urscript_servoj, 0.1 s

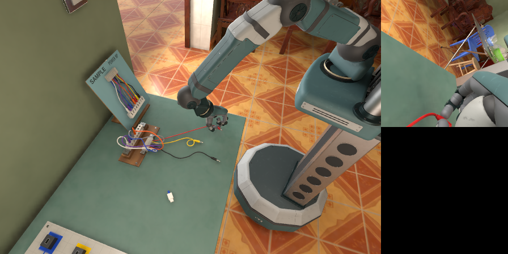R joints -51 59 83 79 155, 337 337 19, -26 8 -96, -34 -94 1, 0, tips 18 36 105, 19 54 107, 6 45 63. Torso joints 629. Base. Camera 116 841 704, 36 -51 -78, -81 -59 1
servoj([-0.8822, 1.0237, 1.4477, 1.3747, 2.7053])
rq_move(255)
set_thumb([0.018, 0.036, 0.105])
set_index([0.019, 0.054, 0.107])
set_middle([0.006, 0.045, 0.063])
set_torso([0.629])
set_base([0.000, 0.000, 0.0000])

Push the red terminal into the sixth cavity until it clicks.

servoj([-0.8666, 0.9706, 1.4792, 1.3475, 2.6770])
set_thumb([0.019, 0.039, 0.104])
set_index([0.020, 0.051, 0.105])
set_middle([0.006, 0.044, 0.064])
